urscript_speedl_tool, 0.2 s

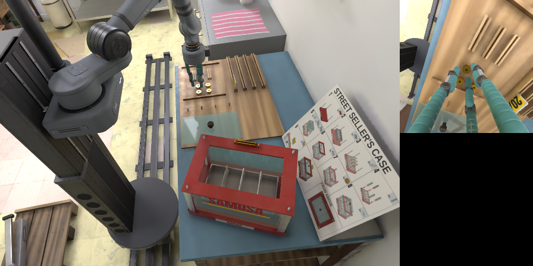R -97 832 998, 0 100 -1, 27 1 96, 35. Base. Camera 875, -8 77 63, 99 10 0

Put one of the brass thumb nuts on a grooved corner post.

speedl(in_tool([0.000, 0.000, 0.059, 0.00, 0.00, 0.00]), a=5)
rq_move(185)
set_base([0.000, 0.000, 0.00])
